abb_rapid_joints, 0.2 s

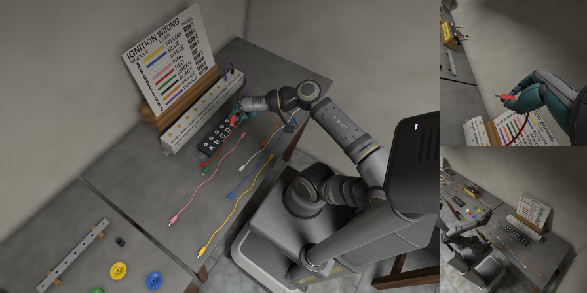R joints 21 -44 -2 133 -116 -58 97, 356 46 1252, 51 22 -83, 65 54 54, 2, tips 13 29 104, 13 49 105, 6 38 52. Torso joints 579. Base. Camera 107 462 1873, 30 -43 -85, -81 -59 1
MoveAbsJ [21.1,-44.0,-2.1,132.6,-116.3,-57.6,97.2], vmax, fine, tool0;
g_MoveTo 1.5;
Set_thumb [13.1,29.3,103.7];
Set_index [13.3,48.6,105.0];
Set_middle [5.8,38.2,52.4];
Set_torso [578.6];
Set_base [0.0,0.0,0.0];

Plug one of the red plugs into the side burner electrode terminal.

MoveAbsJ [21.1,-44.1,-1.8,132.7,-116.2,-57.4,97.4], vmax, fine, tool0;
g_MoveTo 0.0;
Set_thumb [15.8,50.9,94.0];
Set_index [18.3,25.7,94.0];
Set_middle [5.8,38.2,52.2];
Set_base [-13.6,-53.7,0.0];
